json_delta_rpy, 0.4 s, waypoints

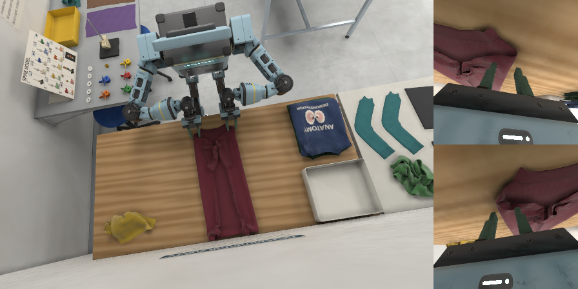R 474 -107 45, 58 1 -82, -2 100 0, 38. L 464 119 44, 57 0 -82, 0 100 0, 38. Base. Camera 983 54 1270, -33 -3 -94, 15 99 -9

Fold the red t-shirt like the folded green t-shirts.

{"right": {"position": {"x": 0.8, "y": -2.5, "z": -25.9}, "rotation": {"roll": -0.1, "pitch": 0.3, "yaw": -0.1}}, "left": {"position": {"x": -3.3, "y": 0.2, "z": -26.3}, "rotation": {"roll": 0.0, "pitch": 0.1, "yaw": -0.1}}, "base": {"forward": 0.1, "left": -0.1, "turn_left": 0.0}}
